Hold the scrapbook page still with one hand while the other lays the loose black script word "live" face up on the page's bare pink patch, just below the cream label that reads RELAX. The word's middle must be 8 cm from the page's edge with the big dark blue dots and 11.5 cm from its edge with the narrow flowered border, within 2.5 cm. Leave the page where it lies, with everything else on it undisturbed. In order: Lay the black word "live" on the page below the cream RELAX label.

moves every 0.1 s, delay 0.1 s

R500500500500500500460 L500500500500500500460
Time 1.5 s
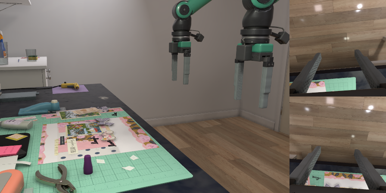C512 R535540489500600500533500406080e578435493 L568540409500600500533500406080e612436406

R498503507500497503460 L494499503500503503460
R495508518500492509460 L484498507500507509460
R495512535502486515467 L472494513500513516460
R498512550504480521500 L465487519500518523460
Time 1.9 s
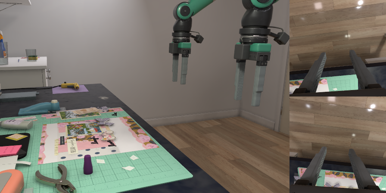C512 R534542493493600500540503408038e584440495 L564539411493600500527502404042e615438407

R506506560509476523500 L463478523500521526460
R515497564513474524500 L468470526499522528500
R526485562519474523500 L474462526498523527500
R534473559523475521500 L481455527497523527500
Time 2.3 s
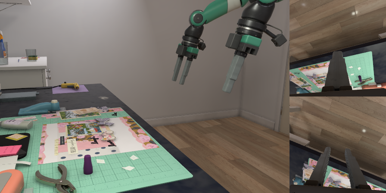C512 R538542513467594506560526424034e608450500 L553531419464593505502506400000e629446408

R538468550524479516500 L489454523496520523500
R536468538522483511500 L497459519497516519500
R526476524516489507500 L500471512498511513500
R515486513 L501484506499506507500
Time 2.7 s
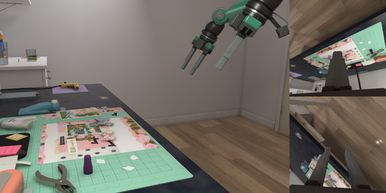C512 R549532527451585519568551447034e630452495 L551517426446583512480501402000e642450407

hold
hold
hold
hold
B500499501
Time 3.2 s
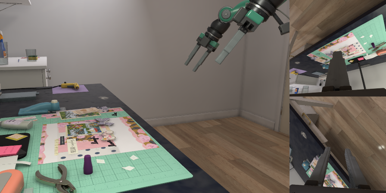C512 R551531528449584521568554450034e633452494 L551516427444582512478500402000e644450406

B500496507
B500490518
B499482532
B499474545
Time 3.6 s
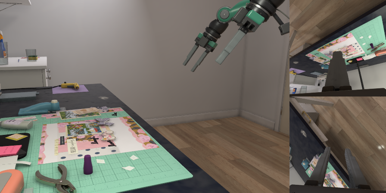C512 R547531527449584518570553453034e629452497 L551516426443582510483500401000e644450410

B500468557
B501463566
B501459573
B500456579
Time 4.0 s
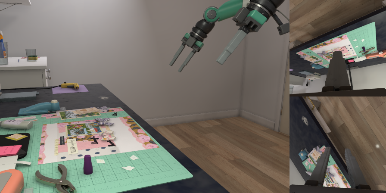C512 R529531523446584509577554466034e616452507 L552516424443582500500500400000e646450424

B501454583
B501453584
L499500500 B501453583
B501455579
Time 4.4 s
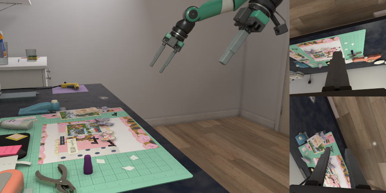C512 R508531512445584497583554485034e597452517 L553516421444582487523500403000e645450443

B501459574
B501463566
B500468557
B499474546
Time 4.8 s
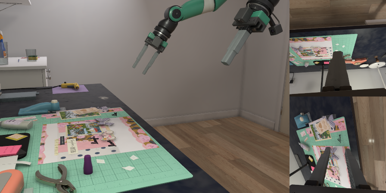C512 R493531500447584486584553501034e579452522 L554516419448582477541500409000e640450458

B499481534
B500489521
hold
hold
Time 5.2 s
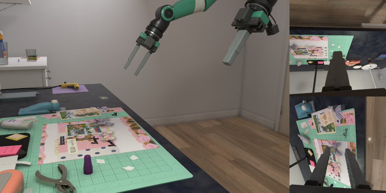C512 R488531494448584483584553507034e572452522 L555516418449582473548500412000e638450463

hold
hold
hold
R487513496502500496500
R474525492503500491500
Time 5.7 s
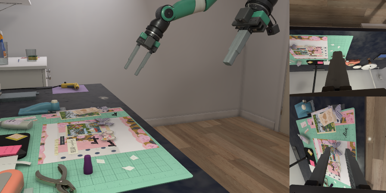C512 R489532495449584483585553507034e572452522 L555516418449582473547500412000e638450463

R463530488505500486500
R463525488506500483500
R466520489507500482500
R473509492507501482500
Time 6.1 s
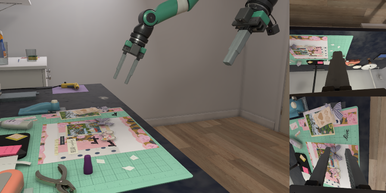C512 R476541491464592488592538510034e547449514 L555516418449582473547500412000e638450463

R480499494506501482500
R487490497506501483500
R490486497506500483500
R494481499506500483500e432444477
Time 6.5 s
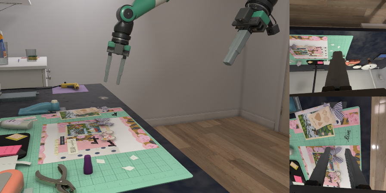C512 R470540489482598494598518511034e526439507 L555516418449582473547500412000e638450463

R501474501506500483500e437440479
R506474503505500485500
R507481503
hold
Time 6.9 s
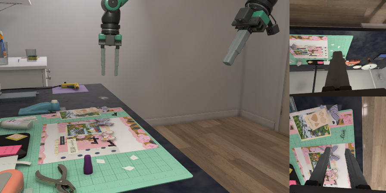C512 R471532489499600500599501511034e509424502 L555516418449582473547500412000e638450463

hold
R501500500
hold
hold
R500504500e501504500 L500503500e500503500
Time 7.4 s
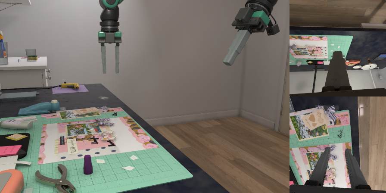C512 R471531490500600500599500511034e508423502 L555516418449582473547500412000e638450463

R500510500e501510500 L500509500e500509500
R500518500e500518500 L500518500e500518500
R500525500e504529501 L500525500e500524500
R500532500e515545505 L500532500e499527499
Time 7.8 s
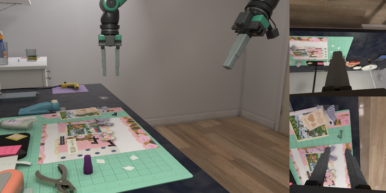C512 R471536490500600500599500511034e509428502 L555520418449582473547500412000e638455463

R500534500e516548505 L500534500e499528499
R500534500e512543504 L501534500e499529500
R499531500e503533501 L500531500e500529500
R499531500e501530500 L500530500e500529500
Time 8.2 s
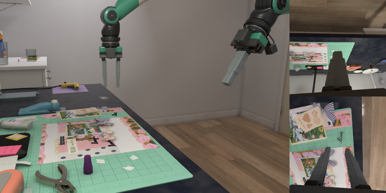C512 R471547490500600500599500511034e513442503 L555532418449582473547500412000e638465462

R499531500e501530500 L500530500e500529500
R499532500e501531500 L500531500e500529500
R499531500e501530500 L500530500e500529500
R499531500e500530500 L500530500e500529500
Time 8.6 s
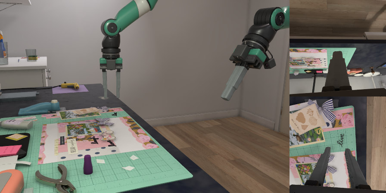C512 R471557490499600500599501511034e513452503 L555542418449582473547500412000e638475462

R499529500e499529500 L500528500e500529500
R499528499e498527499 L500528500e500529500
R499525499e488515496 L500525500e501529501
R500520499e484505494 L500519500e501525501
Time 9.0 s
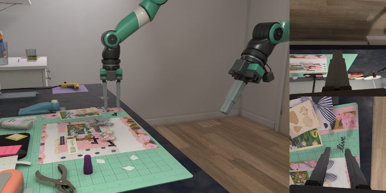C512 R471566490500600500599500511034e512461503 L555551418449582473547500412000e638484463

R500512500e487499495 L500511500e501516501
L500505500
hold
hold
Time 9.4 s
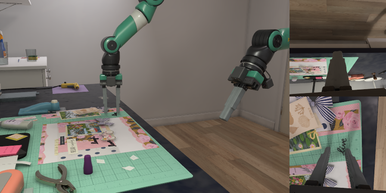C512 R471569490500600500599500511034e508461502 L555554418449582473547500412000e638489463

hold
R502502501
R504504501
R506505502
R507506502
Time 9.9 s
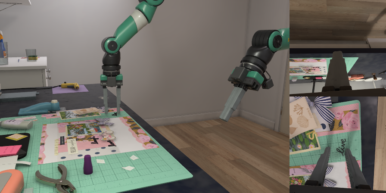C512 R472570490500600500599500511034e509461502 L555554418449582473547500412000e638488463

R505505502
R503505501
hold
hold
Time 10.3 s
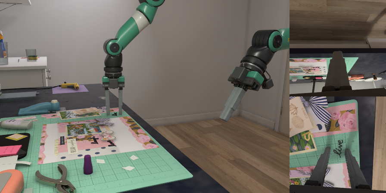C512 R473572490500600500599500511034e509462502 L555554418449582473547500412000e638488463

hold
hold
R501501500500500500488
hold
hold
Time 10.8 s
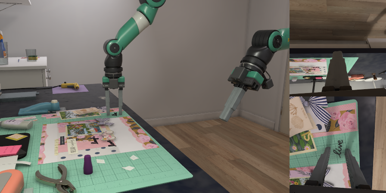C512 R473572490500600500599500511024e509462502 L555554418449582473547500412000e638488463

hold
hold
R500500500
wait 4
R500500500500500500497
hold
hold
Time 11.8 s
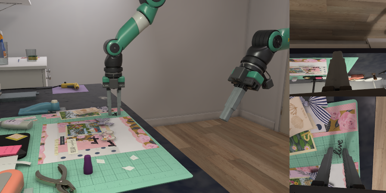C512 R473572490500600500599500511019e509462502 L555554418449582473547500412000e638488463

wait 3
R500499500
R499498500
R496495499
R491492497
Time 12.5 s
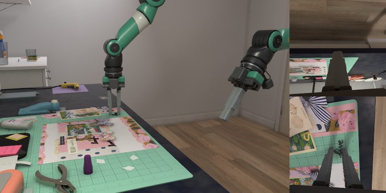C512 R473571490500600500599500511019e509461502 L555554418449582473547500412000e638488463

R485488495500500501500
R480484493499500503500
R476483492498500505500
R474483491498500506500
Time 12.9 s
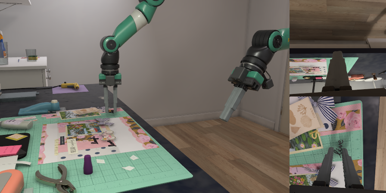C512 R468567489498600500599502511019e507459501 L555554418449582473547500412000e638488463

R480489493
hold
R497499499
hold
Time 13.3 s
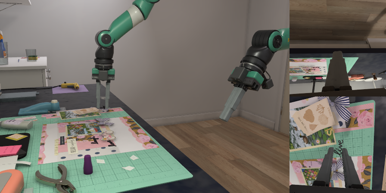C512 R462564487494600498599506511019e507459501 L555554418449582473547500412000e638488463

hold
R490496484498498505500 L489497497499501501500
R480491466496497510500e510507490 L476495495499502502500
R472484446493496515500e521518486 L459490491498503503500
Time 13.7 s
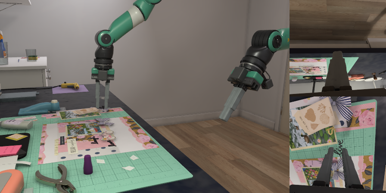C512 R460563483490599497599511513019e508460500 L553553417449581473547500412000e636488462

R473478435491495517500e526522485 L449487490499503503500
R478473429489495517500e527520485 L445484491499504503500
R483468426488494517500 L444481493499504502500
R490465425488494516500 L445478496499505502500
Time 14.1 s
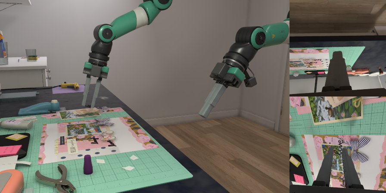C512 R451555461472595486594531516019e516466494 L535549415445579474543500410000e622483456

R497463426487494515500 L447476498499504502500
R504460427486494513500 L450474500499505502500
R510457428485494512500 L452472502499504501500
R517455430485493511500 L454469505500505501500
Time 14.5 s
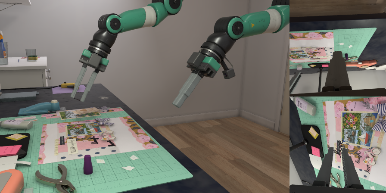C512 R451542437458586470587547516019e524470490 L518541414442578476538500408000e608473452

R522454434485493510500 L457468507500504500500
R524460445487494508500 L466472507500504500500
R522469459490495506500 L475479507500503499500
R515482476 L486488505
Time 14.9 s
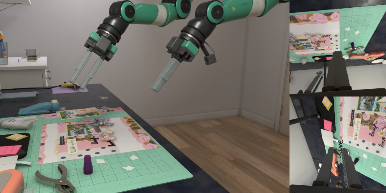C512 R458528418452576455580558514019e531473487 L506531417441578478534500406000e596462450

hold
R502498497499499500500
hold
hold
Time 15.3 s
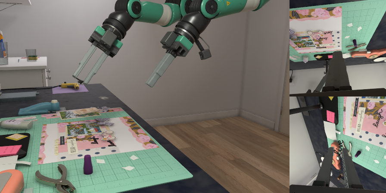C512 R460526415452574453579560514019e532474487 L504530418441578479534500406000e594459450

hold
R500501500 L500501500
R500506500e500506500 L500506500e500506499
R500513500e500513500 L500513500e500513499
R500522500e500521500 L501522500e500520499
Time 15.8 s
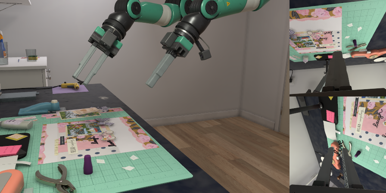C512 R460528415452574453579560514019e532475487 L504531418441578479534500406000e594461450

R500529500e500524500 L501529500e496518498
R500531500e499525500 L500531500e494517497
R500529500e500526500 L499529500e495519498
R500527500e500527500 L499527500e498523499
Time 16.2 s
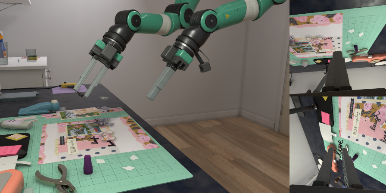C512 R460537415452574453579560514019e532483487 L505541418441578479534500406000e593467449

R500526500e500527500 L500527500e499526499
R500527500e500527500 L500527500e499525499
R500527500e500527500 L500527500e499525499
R500527500e500527500 L500526500e499525499
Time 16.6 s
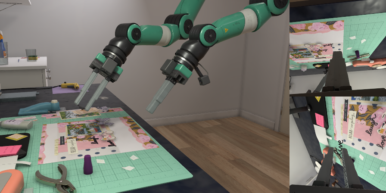C512 R460546415452574453579560514019e532492487 L505550418441578479534500406000e593475449

R500525500e500526500 L500524500e501528500
R500525500e500526500 L500525500e500526500
R500525500e500526500 L500525500e501527500
R500525500e500526500 L500526500e500527500
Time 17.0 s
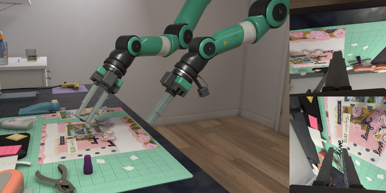C512 R460555415452574453579560514019e532500487 L505558418441578479534500406000e593484449

R500525500e500527500 L500524500e501529500
R500521500e500527500 L500522500e504532501
R500515500e500523501 L500516500e505530502
hold
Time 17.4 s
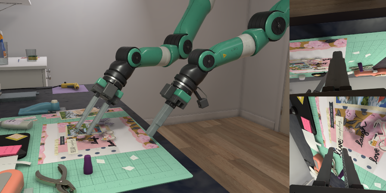C512 R460562415452574453579560514019e532509487 L505566418441578479534500406000e594494450

hold
hold
hold
hold
R500506501503499499500 L502506503500501501500
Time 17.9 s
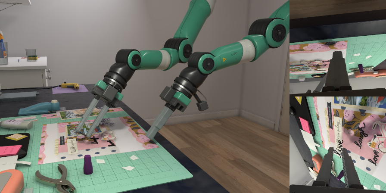C512 R460562415453574453579560514019e532510487 L504566418441578479534500406000e594496450

R500511502506498497500 L503511506
R500514502507498496500 L504514506
R500514502507499494500 L503512504
R500511501508500493500 L502508502
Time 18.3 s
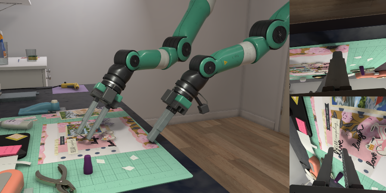C512 R460566415456578456580556519019e530507484 L505570419441578479533500406000e595497450

R500508500509500491500
R500506499511500490500
R500505500511500489500
R501503501508500492500
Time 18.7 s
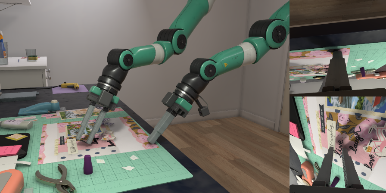C512 R460569415464586464586546524019e522496477 L505570419440577479533500406000e595497450

hold
hold
hold
hold
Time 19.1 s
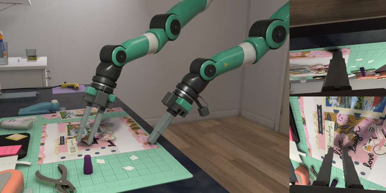C512 R460569415469590469588540526019e519491474 L505570419440577479533500406000e595497450

R500500500500500500505 L501503501501500500500
hold
hold
hold
R500501501
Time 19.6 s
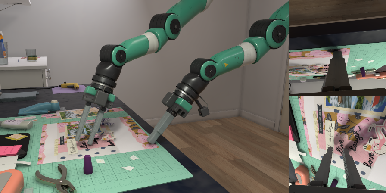C512 R460569415469590469588540526024e519490474 L505570419440577479533500406000e595496450

hold
R500500500499500502500
R500498500495500505500 L502503501
R500497500492500508500 L502501501
R500495501489500510500 L502496501
R500490501488500511500 L502488501500500500540
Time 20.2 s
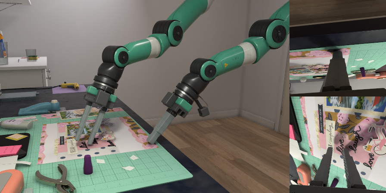C512 R460568415464586464586546524024e525501480 L505570419440577479533500406000e595497450

R502482502487500513500 L504475502500500500540
R503471503486500514525 L507466502499500502540
R506462506485500515500 L511463503497500507539
R508458508486500514500 L512470504496500510500
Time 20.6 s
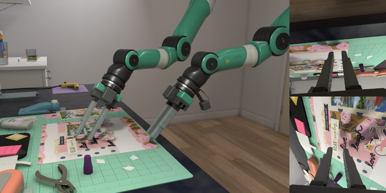C512 R460562416452574453578561516037e534513489 L507562420439577479533500406032e602505453

R509460509488500512500 L509481503
R508468508491500509500 L504491502498500505500
R504481504494500506500 L500497500
R502492502
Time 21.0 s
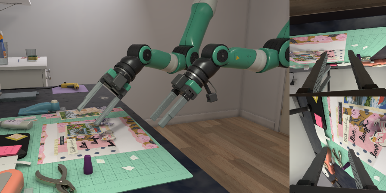C512 R463550419443561444569572508049e542519496 L510556420433571477533500405050e608511455

hold
hold
hold
hold
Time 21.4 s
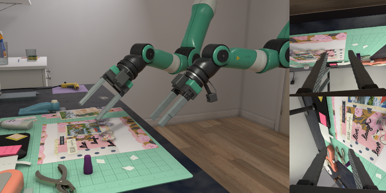C512 R464549419442559443568573507049e542519497 L509556420433570477533500406050e608511455

hold
hold
hold
hold
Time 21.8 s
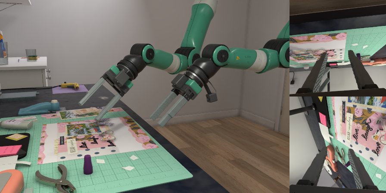C512 R464549419442559443568573507049e542519497 L509556420433570477533500406050e608511455

hold
hold
hold
hold
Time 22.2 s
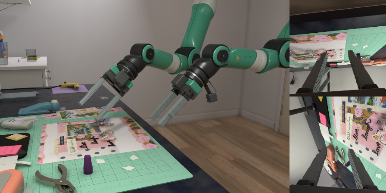C512 R464549419442559443568573507049e542519497 L509556420433570477533500406050e608511455

done
